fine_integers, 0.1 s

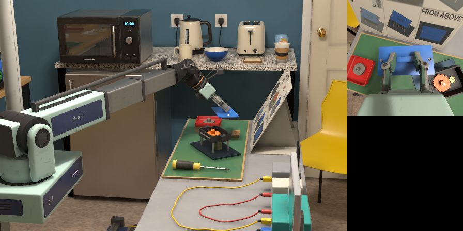R 567 777 145, 67 22 -71, 31 -95 0, 43. Base. Camera 763 -1479 779, -17 94 -28, 98 17 -2
56661,77682,14515,-27598,-4412,-11439,4278,0,0,0

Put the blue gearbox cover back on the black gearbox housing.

55515,70909,15660,-26834,-5963,-11223,3297,2,6,1
